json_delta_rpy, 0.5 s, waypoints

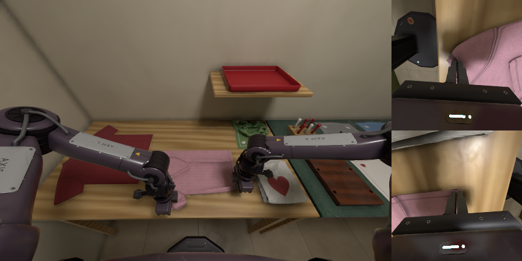R 382 -198 22, 0 0 -100, -100 0 0, 2. L 304 113 24, 0 0 -100, 100 0 0, 2. Base. Head 0 45. Camera 137 -1 642, 70 0 -71, 0 -100 0

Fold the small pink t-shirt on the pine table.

{"right": {"position": {"x": -18.7, "y": -0.4, "z": -0.5}, "rotation": {"roll": 0.0, "pitch": 0.1, "yaw": 0.0}, "grip": 0.04}, "left": {"position": {"x": -18.6, "y": 0.3, "z": 0.4}, "rotation": {"roll": 0.0, "pitch": 0.1, "yaw": 0.0}, "grip": 0.00}}
